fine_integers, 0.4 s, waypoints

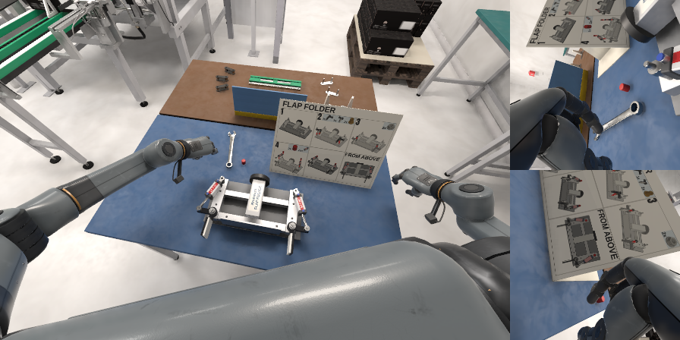R 335 -608 97, 19 -33 -92, 95 31 8, 18, tips 17 22 124, 26 70 125, 6 44 75, -13 40 67. L 624 73 106, 50 1 -87, -20 97 -11, 18, tips 17 -22 124, 26 -70 125, 6 -44 75, -13 -40 66. Base. Head -12 58. Camera 117 -14 745, 52 -11 -85, -21 -98 0
33523,-60801,9745,16437,22318,-2232,1797,1705,2232,12366,2560,6986,12491,560,4371,7509,-1309,4014,6702,62439,7309,10634,-2982,26047,-714,1802,1721,-2250,12373,2560,-6996,12509,560,-4409,7483,-1308,-3984,6625,0,0,0,-2104,10124

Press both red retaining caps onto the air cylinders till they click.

41890,-66972,7168,16672,22043,-2305,1831,1718,2242,12368,2552,7006,12494,560,4412,7513,-1310,4018,6744,62176,-252,8260,-4016,25852,-460,1794,1716,-2274,12372,2571,-7014,12513,560,-4407,7473,-1330,-4003,6587,0,-5,1,-2098,10124
